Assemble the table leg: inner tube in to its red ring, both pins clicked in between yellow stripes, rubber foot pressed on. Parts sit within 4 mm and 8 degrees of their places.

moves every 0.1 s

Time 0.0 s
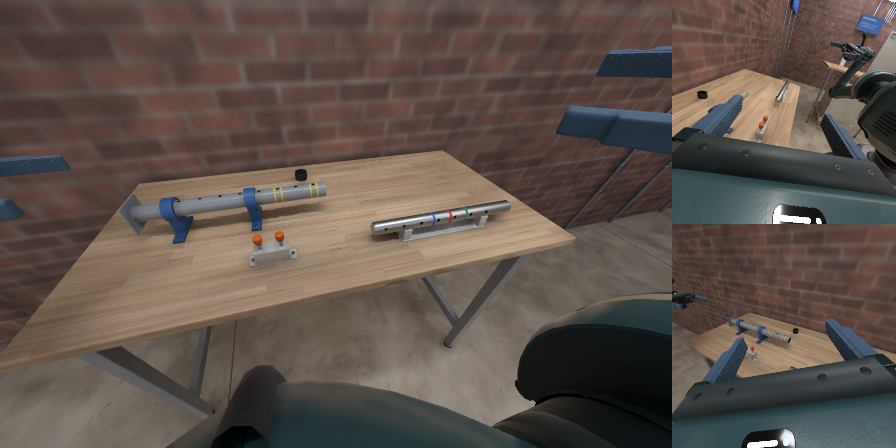C541 R560511310432507573570475567110e615579281 L413535310591507541541499409110e382582236

hold
B505499502
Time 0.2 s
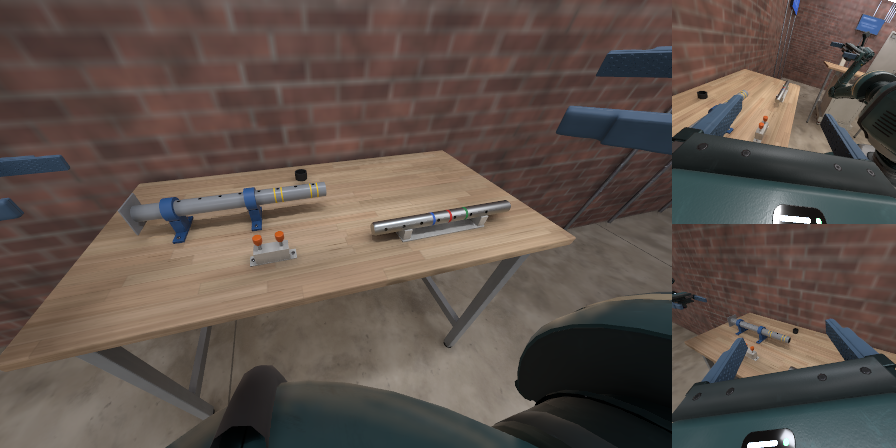C541 R560511310432507573570475567110e615579281 L413535310591507541541500409110e382582236

B517497509
B533494516
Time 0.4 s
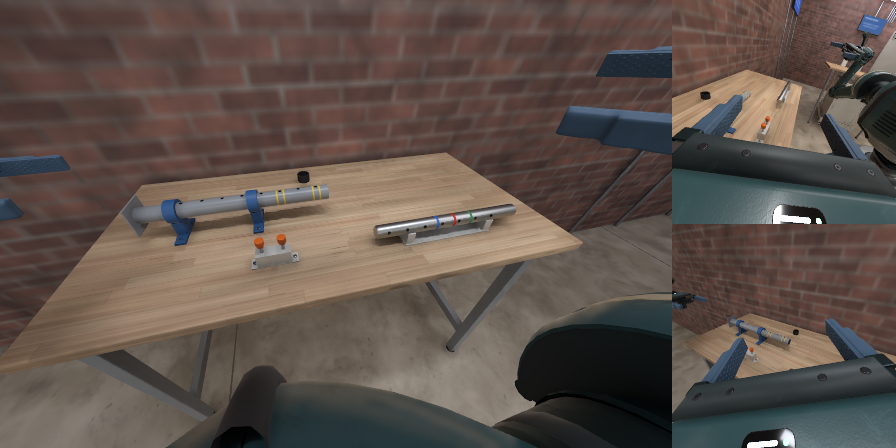C541 R560511310432507573570474567110e616579279 L413535310591507541541500409110e382583235

B545492522
B551491525
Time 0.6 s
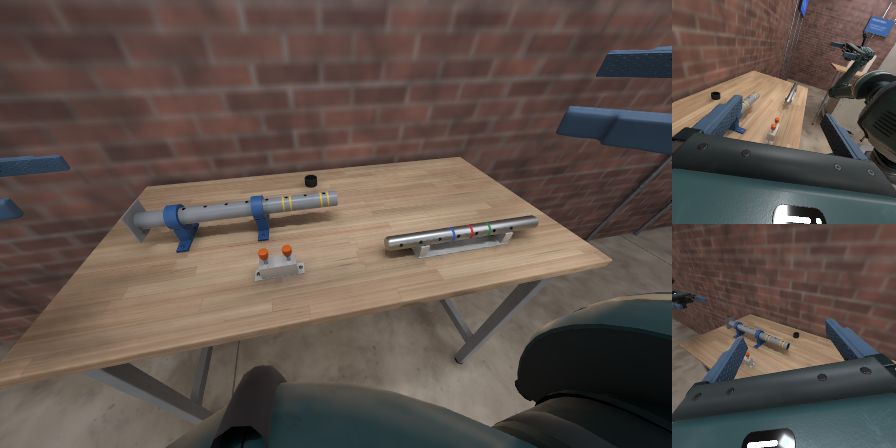C541 R560511310432507573570475567110e616579276 L413535310591507541541499409110e382582234

B551491525
B544492522
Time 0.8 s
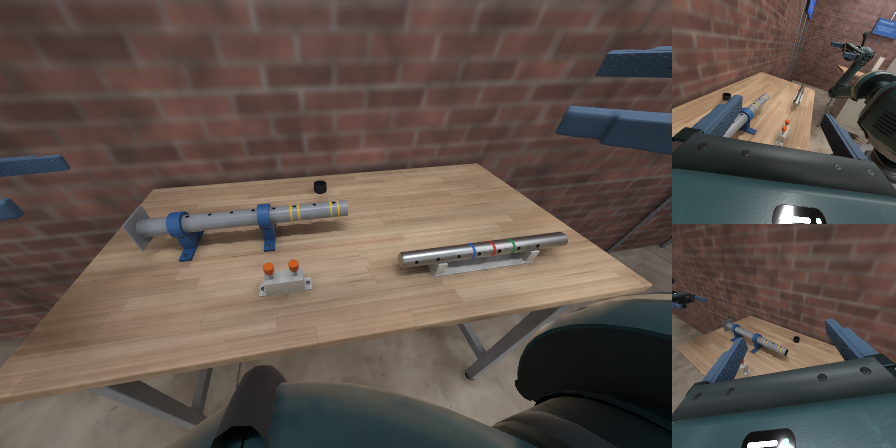C541 R560511310432507573570475567110e616579277 L413535310591507541541499409110e382582234

B530495516
B514498508
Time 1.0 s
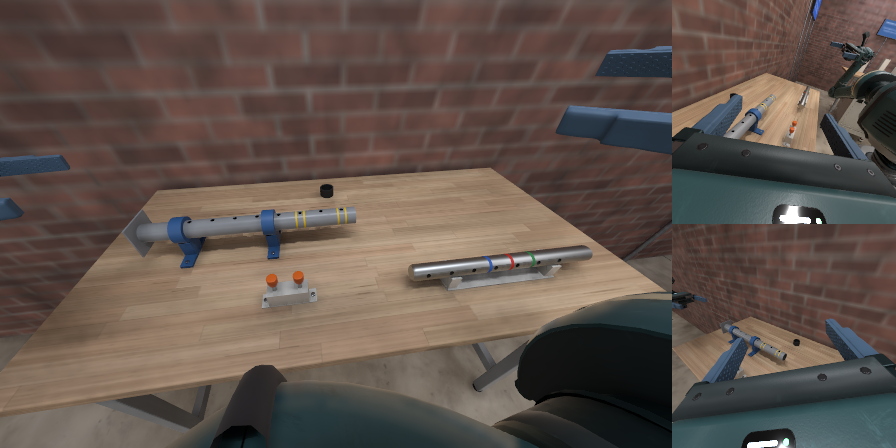C541 R560511310432507573570475567110e616579279 L413535310591507541541499409110e382582234

hold
hold
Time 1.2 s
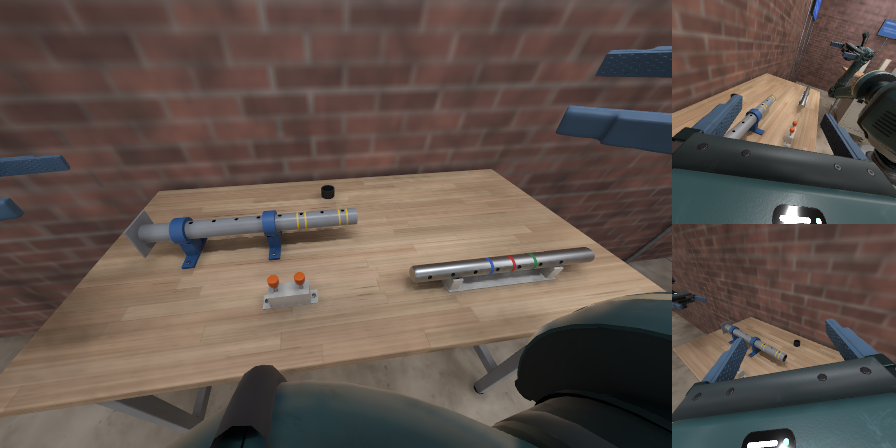C541 R560511310432507573570475567110e615579281 L413535310591507541541499409110e382582236

hold
hold
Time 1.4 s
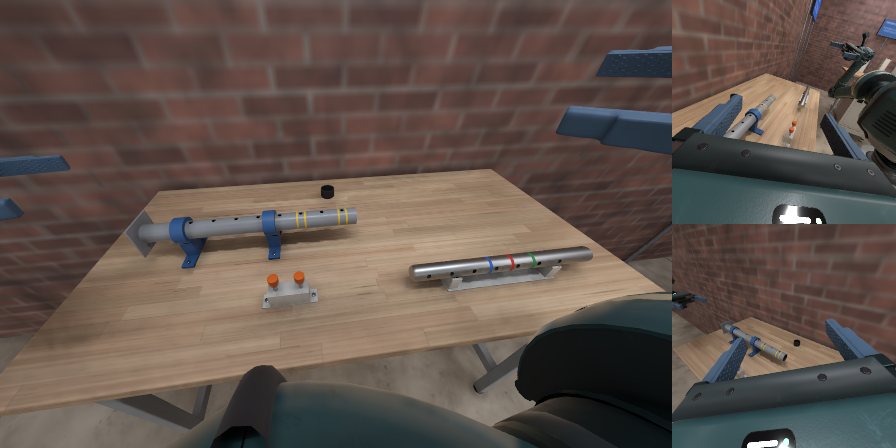C541 R560511310432507573570475567110e615579281 L413535310591507541541499409110e382582236

hold
hold
R509510509501500496500
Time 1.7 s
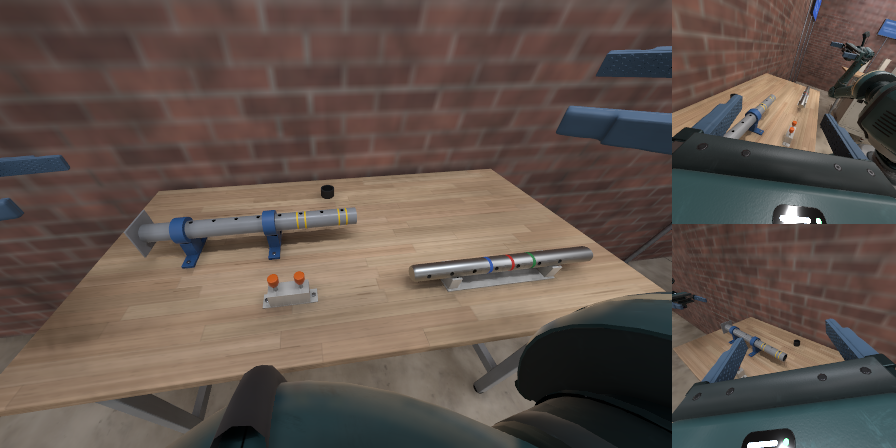C541 R560511310432507573570475567110e615579281 L413535310591507541541499409110e382582236

R519520518501501491500
R526528525502502488500
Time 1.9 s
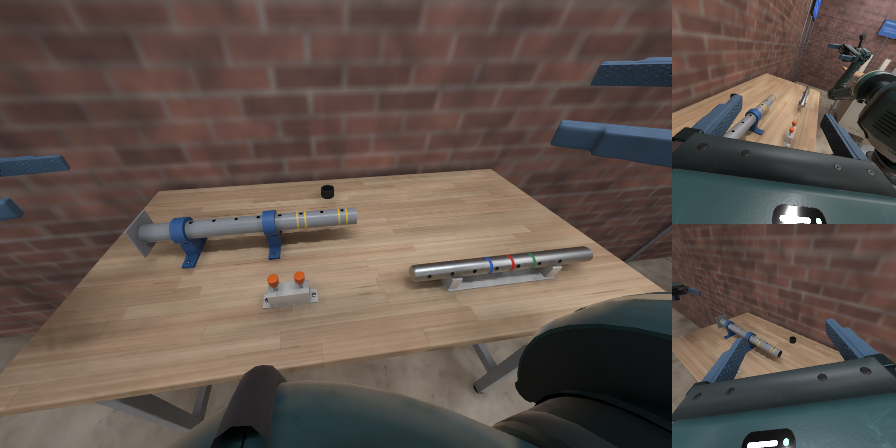C541 R564515314433511573568470567110e613583280 L413535310591507541541499409110e382582235

R529531528502502486500
R531534529502502484500
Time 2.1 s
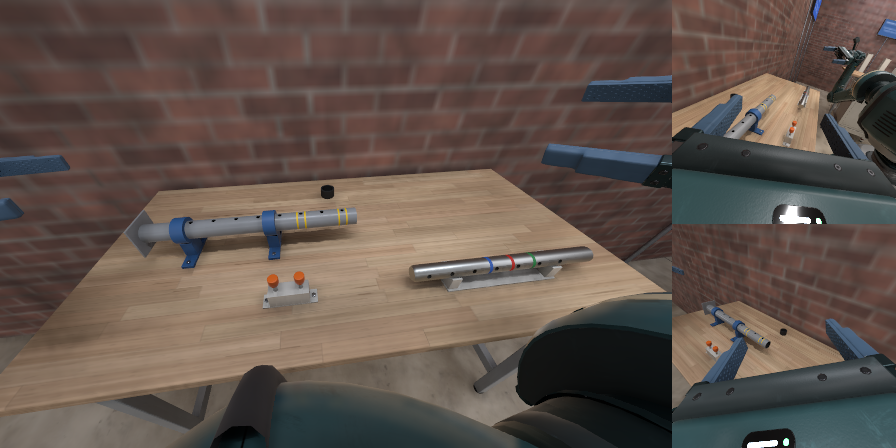C541 R570522320435516574565462565110e610588279 L413535310591507541541499409110e382582236

R531536528503502483500e495516481
R530537525503502483500e499514474
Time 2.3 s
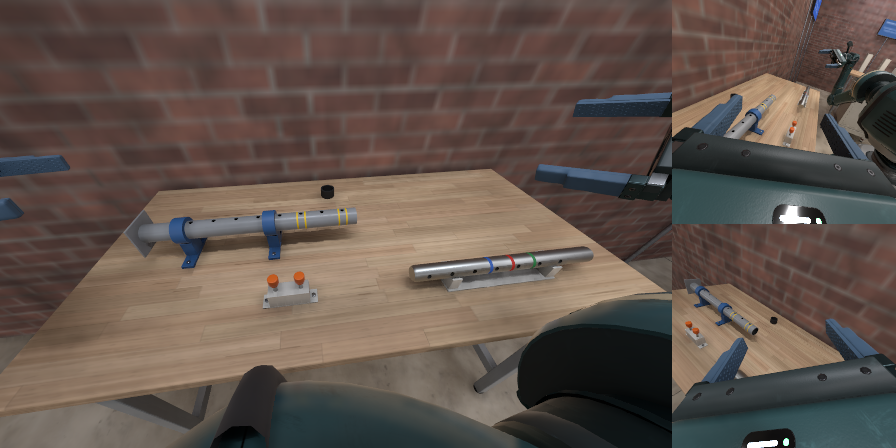C541 R577530326438523575560452564110e608592275 L413535310591507541541499409110e382582235

R530537522503503482493e498512477
R529537518503503481500e496511481
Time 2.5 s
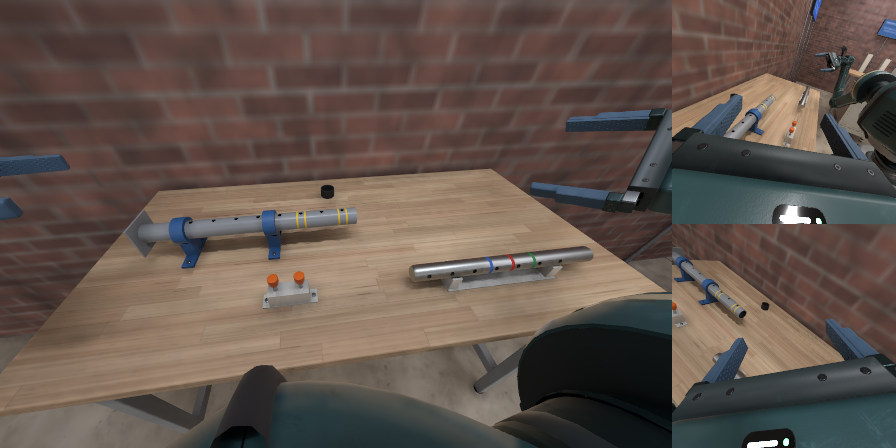C541 R583538331443529577554443562109e607595270 L413535310591507541541499409110e382582236

R526537514502503481482e499509473
R524536509502503482500e499508472
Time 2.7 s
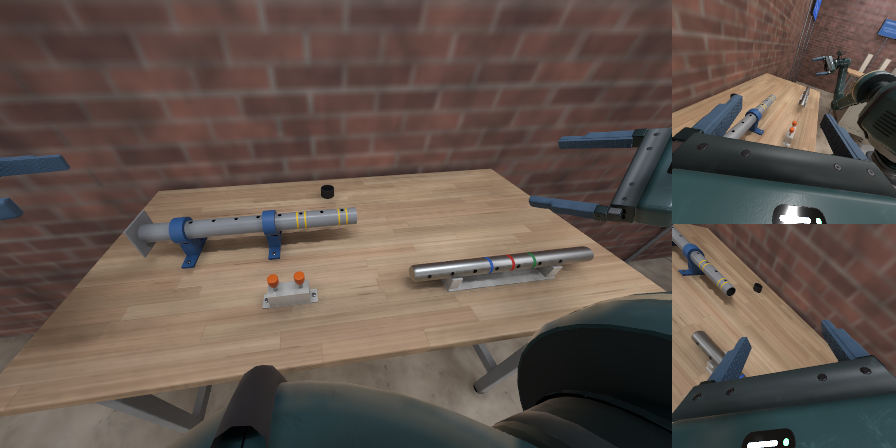C541 R589547334449536578547435560094e607597264 L413535310591507541541499409110e382582235

R522535505503503482486e494511477
R519535502503502482500e489513479
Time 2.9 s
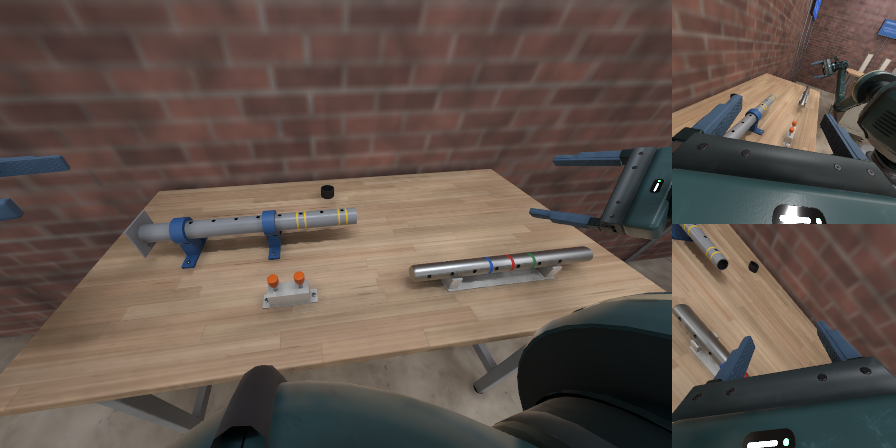C541 R594555335456540580539428558083e606599259 L413535310591507541541499409110e382582236

R518535499503502481485
R516535494503502481500
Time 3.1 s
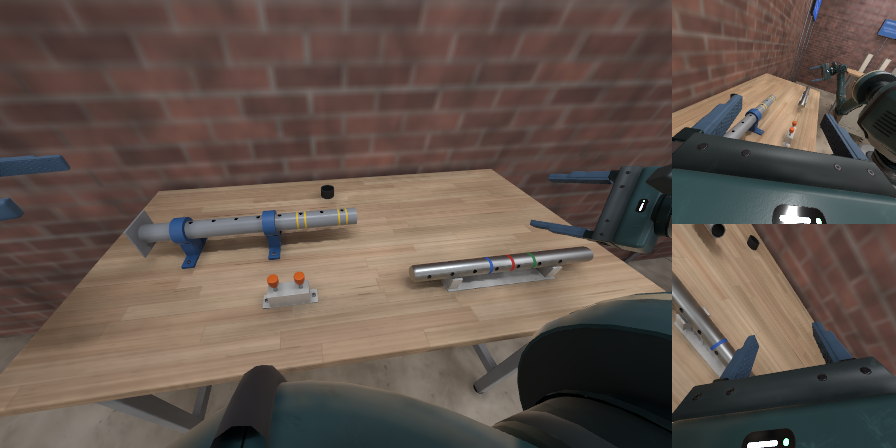C541 R598563335463544581528422556071e603602254 L413535310591507541541499409110e382582235

R514536491502503482486
R510537487502503483500
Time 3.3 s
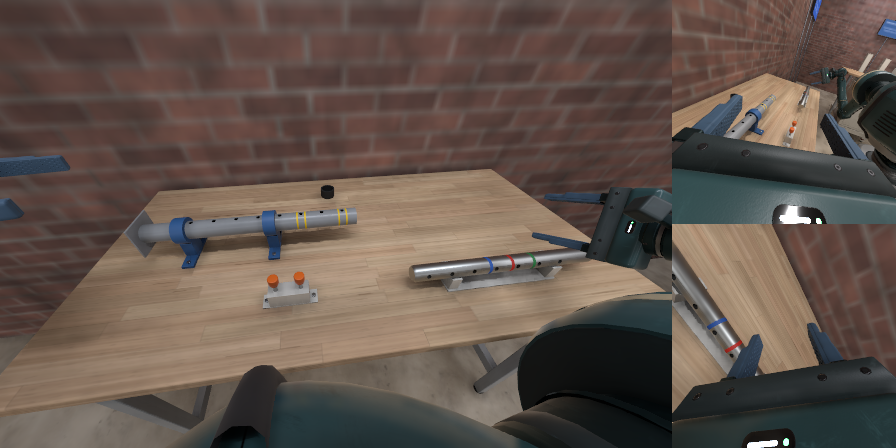C541 R601571333471548583518418554059e598606248 L413535310591507541541499409110e382582235

R508538484502502483495
R506536483502502484500
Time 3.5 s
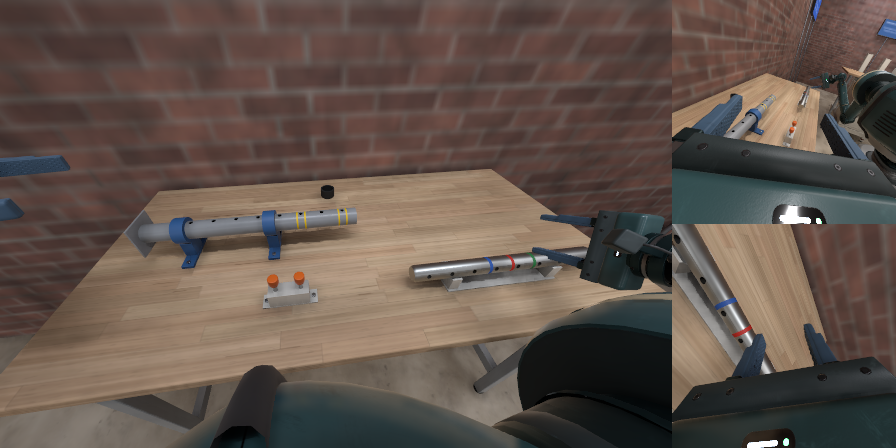C541 R603579329478549584508415552054e592609240 L413535310591507541541499409110e382583235

R505532484502502486500
R503525487502501489500
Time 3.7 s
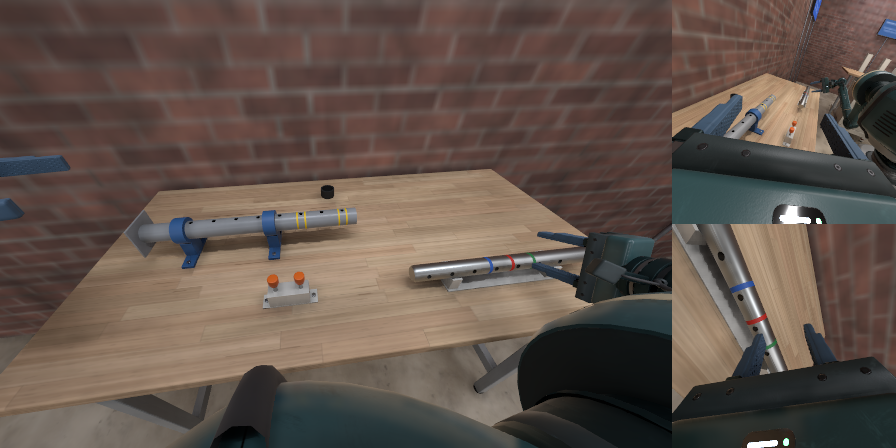C541 R604587325485550585500414551054e584611233 L413535310591507541541499409110e382582235

R502516492501501493500
R501509496500500496500
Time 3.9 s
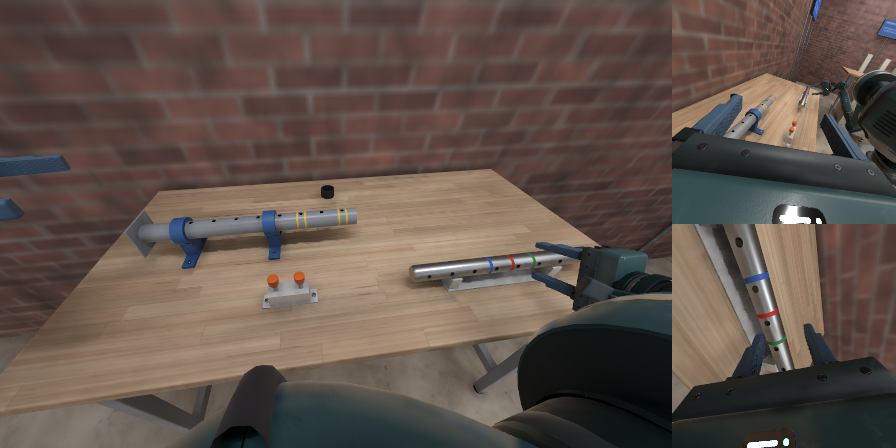C541 R604590323488550586495413550054e580612229 L413535310591507541541499409110e382583236

R501504498
R500502499500500500500
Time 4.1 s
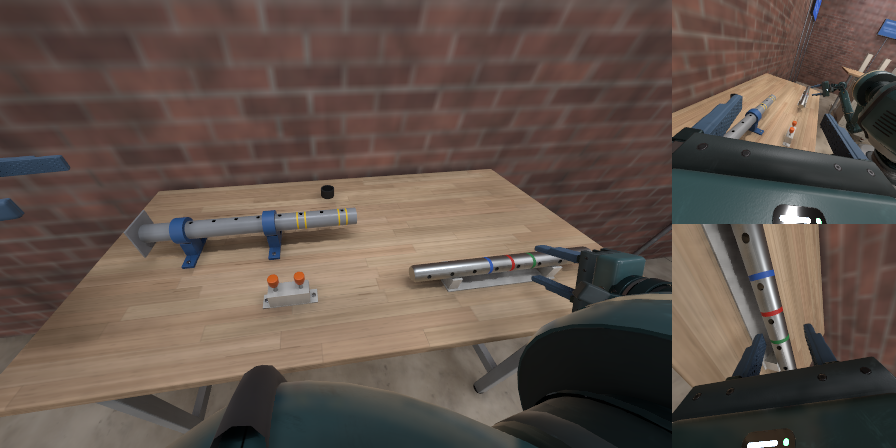C541 R604591323489550586493414550054e579612228 L413535310591507541541499409110e382582235

Re497502502
R500500500
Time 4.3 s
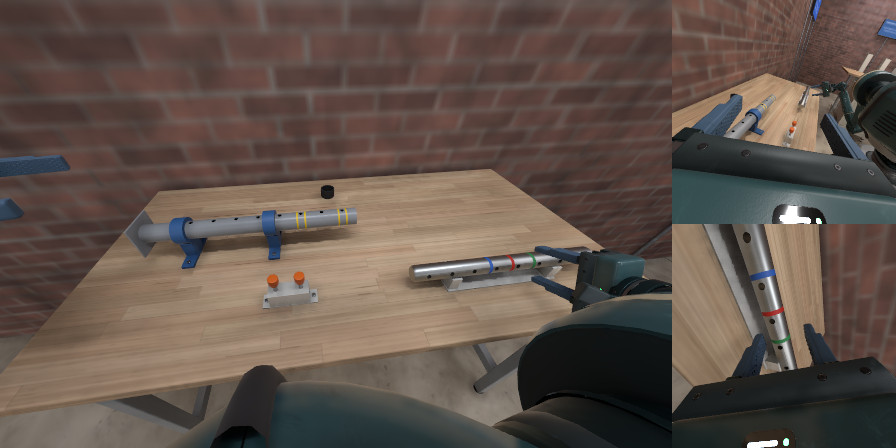C541 R604592323489550586493414550054e578612229 L413535310591507541541499409110e382582236

hold
hold
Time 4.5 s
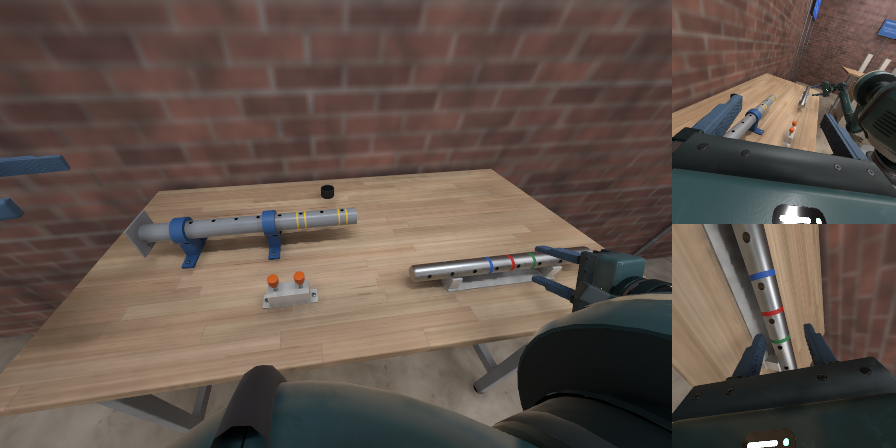C541 R604591323489550586494414550054e578613229 L413535310591507541541499409110e382582236

hold
R498508507500500500495
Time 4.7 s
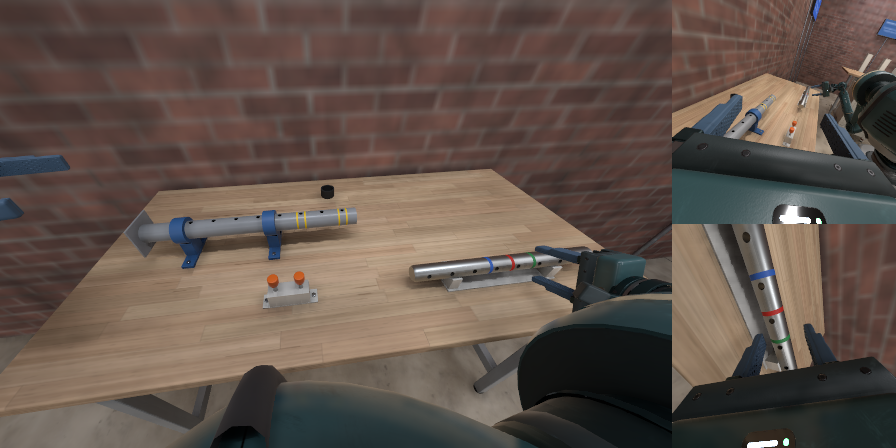C541 R604592323489550586493414550054e578613229 L413535310591507541541499409110e382582236

R497516514500500500493
R497518517
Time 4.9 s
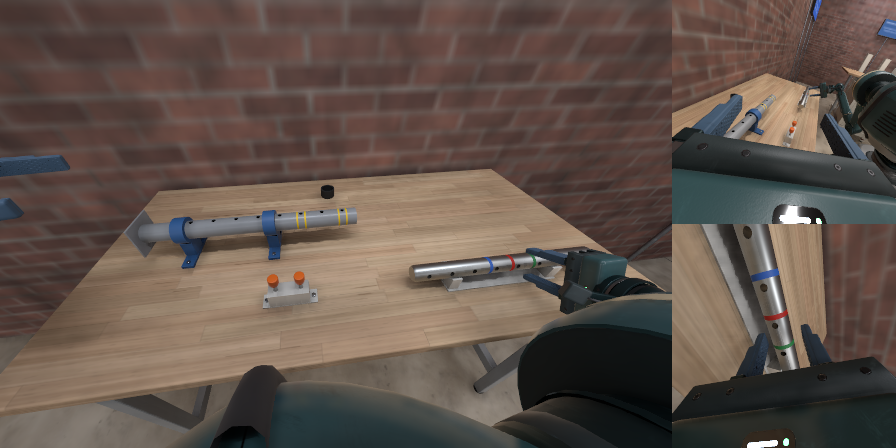C541 R603596327489550586494414550047e577613230 L413535310591507541541499409110e382582235

R498516518
R498513517
